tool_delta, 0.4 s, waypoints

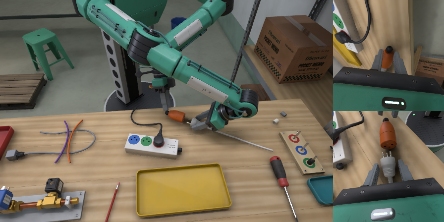R 124 617 492, -64 74 22, 36 4 93, 47. L 6 595 559, 17 85 -50, 32 43 84, 26. Camera 643, 0 75 67, 100 -1 0

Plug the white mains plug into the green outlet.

R497501503500500500500 L500500500
